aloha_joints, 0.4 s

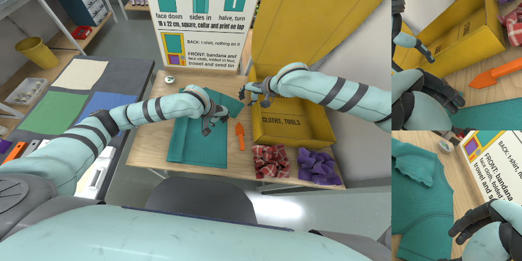R joints 66 63 -66 108 78 -56 41, 518 -152 897, 0 0 -100, 77 63 0, 30, tips 12 18 104, 18 61 106, 3 61 105. L joints 55 29 -55 115 66 -86 53, 409 -44 883, 2 -2 -100, -57 82 -3, 30, tips 13 -18 105, 18 -61 105, 4 -61 105. Torso joints 241. Base. Head 7 55. Camera 129 7 1346, 45 7 -89, 12 -99 -2
[0.954, 0.500, -0.966, 2.009, 1.143, -1.508, 0.923, 0.37, 0.013, -0.018, 0.105, 0.018, -0.061, 0.105, 0.004, -0.061, 0.105, 1.152, 1.100, -1.148, 1.888, 1.369, -0.980, 0.715, 0.38, 0.012, 0.018, 0.104, 0.018, 0.061, 0.106, 0.003, 0.061, 0.105, 0.241, 0.000, 0.000, 0.000, 0.116, 0.968]

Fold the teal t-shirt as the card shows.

[0.936, 0.495, -1.034, 2.088, 1.192, -1.461, 0.771, 0.37, 0.013, -0.018, 0.105, 0.018, -0.061, 0.105, 0.004, -0.061, 0.105, 1.152, 1.031, -1.149, 1.688, 1.558, -0.890, 0.320, 0.38, 0.013, 0.018, 0.104, 0.018, 0.061, 0.106, 0.003, 0.061, 0.105, 0.241, 0.000, 0.000, 0.000, 0.116, 0.968]
